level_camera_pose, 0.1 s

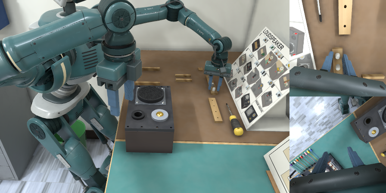R -53 347 476, 0 100 1, 42 -1 91, 56. L 322 626 977, 0 100 -1, -96 0 29, 28. Base. Camera 656, 0 57 82, 100 0 0
R487587369500600501542499591056 L580656494500600499404500529028 B500500500

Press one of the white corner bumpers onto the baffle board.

L580657494
